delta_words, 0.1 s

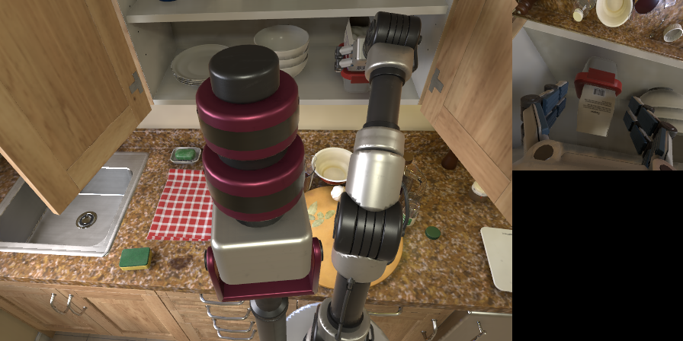R 230 471 767, 6 64 76, -100 0 8, 103. Camera 1047, -5 74 67, 100 7 0

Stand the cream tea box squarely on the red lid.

R left 5 up 3 near 50 open 17
